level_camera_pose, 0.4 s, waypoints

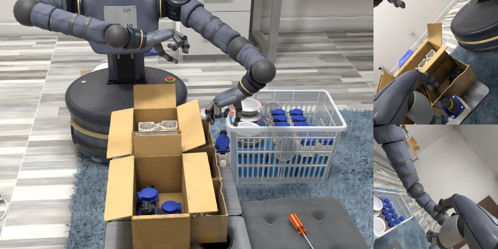R -19 644 1535, 66 75 3, 66 -60 45, 30, tips 15 24 124, 24 69 125, 6 69 125, -10 40 66, -22 39 60. L 127 829 1421, -6 100 -4, 99 5 -16, 61, tips 15 -9 124, 23 -84 126, 7 -85 126, -10 -40 66, -21 -39 59. Camera 1254, 0 51 86, 100 -1 0
R495661634566575503566440545030t500500500i500500500m500500500r500500500l500500500 L532707605494600496599505484061t500500500i500500500m500500500r500500500l500500500

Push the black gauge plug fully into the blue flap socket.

Rt500500499l501500499 L531708605498600491598500478060m500499500
